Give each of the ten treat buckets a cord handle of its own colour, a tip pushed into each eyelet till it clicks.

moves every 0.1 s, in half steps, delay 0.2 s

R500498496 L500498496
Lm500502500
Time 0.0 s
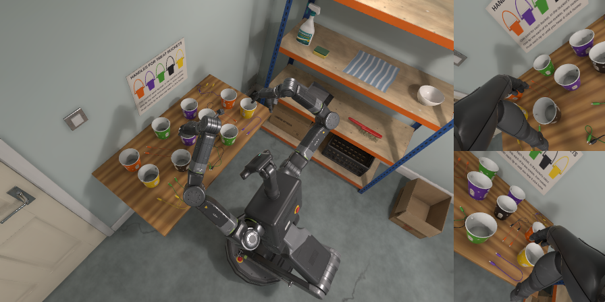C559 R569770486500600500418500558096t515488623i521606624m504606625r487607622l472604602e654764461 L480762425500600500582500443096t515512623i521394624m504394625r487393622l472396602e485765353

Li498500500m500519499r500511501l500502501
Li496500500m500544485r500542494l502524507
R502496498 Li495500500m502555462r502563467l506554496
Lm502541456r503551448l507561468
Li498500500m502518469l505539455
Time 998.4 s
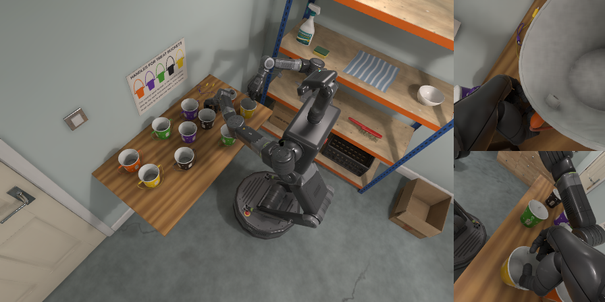C559 R567798527504600497440500420011t517529606i517566608m506544574r490540566l478539559e653760556 L499839530495598479569488429010t517471607i518435608m507457574r490460566l479461559e533769447

Lt500498500i501505500
Li501505500
Lt500498500i500505500
Lt500497500i500505500
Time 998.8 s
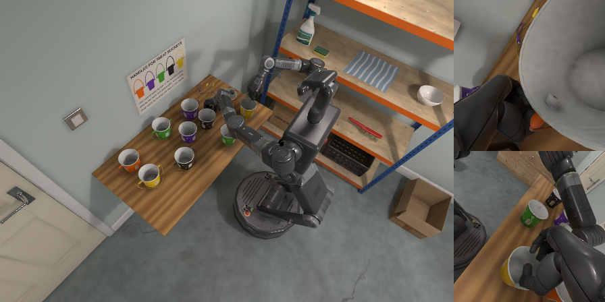C559 R567798527504600497440500420011t517529606i517566608m506544574r490540566l478539559e653760556 L499839530495598479569488429002t517466607i518441608m507457574r490460566l479461559e533769447

L502498496i500505500
Lt500500499i500501499
Lt501498497i501503497m500500498r500500498l500500498
Lm500500497r500500497l501500497
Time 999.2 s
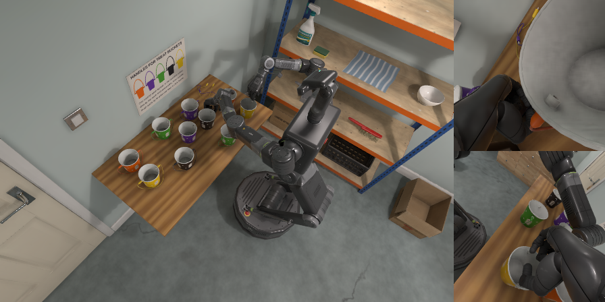C559 R567798527504600497440500420011t517529606i517566608m506544574r490540566l478539559e653760556 L499839530495598479569488429000t517465608i518445609m507457574r490460566l479461559e533769447

Lt501496498i501504498m500500497
Lm500500497r500500497l501499497
Lm500500497r500500497
Lm500500497l500500498
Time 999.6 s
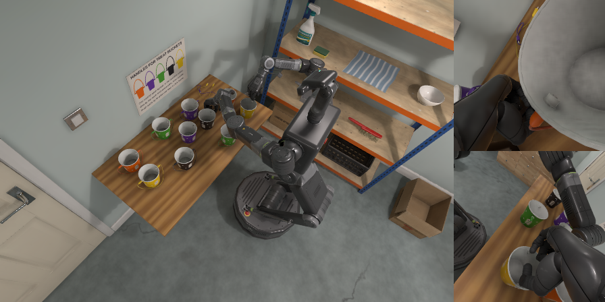C559 R567798527504600497440500420011t517529606i517566608m506544574r490540566l478539559e653760556 L499839530496598479569488429000t518466606i519445607m507456570r490460563l479461556e533769447

Lm500500497r500500497l500500498
hold
Lt500492497i501507497m500499498r499499498l500499499
L500494498t501487494i502511494l500499499
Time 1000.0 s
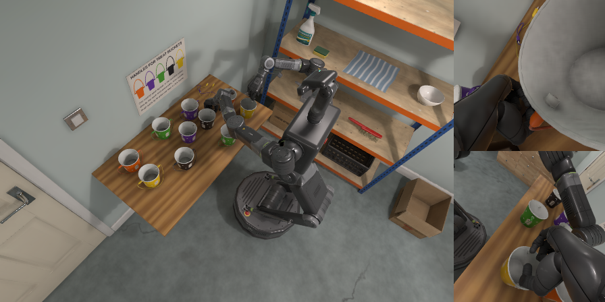C559 R567798527504600497440500420011t517529606i517566608m506544574r490540566l478539559e653760556 L499839530495598479569488429000t518466606i519445608m507456567r491460560l479460554e533769447

L502492498t501487493m500499498r500499499
L502488498t501491495i502508495m500500497r500499498l500499498
L502484498t501493496i501507496
L502478498r500499498
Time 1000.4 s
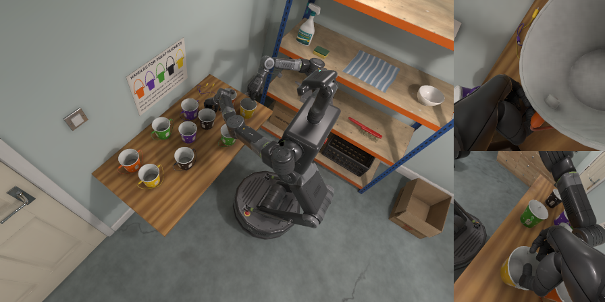C559 R567798527504600497440500420011t517529606i517566608m506544574r490540566l478539559e653760556 L499838530496598479569488429000t517465607i519445608m507455565r490459558l479459552e533769447

L502474500r500499499
L502470502m500499500r500498499e494478500
L504464502502500500500e488478498
L504458500
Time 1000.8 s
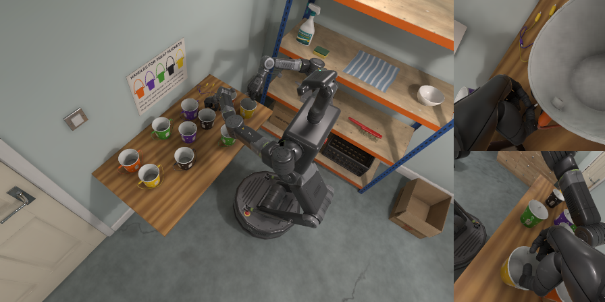C559 R567798527504600497440500420011t517529606i517566608m506544574r490540566l478539559e653760556 L499834531495598479569488429000t518465607i519445608m507456563r490458556l478458551e531768446

L502452498502500500500
L502446496502502500500
L500440496504502500500
L500438496
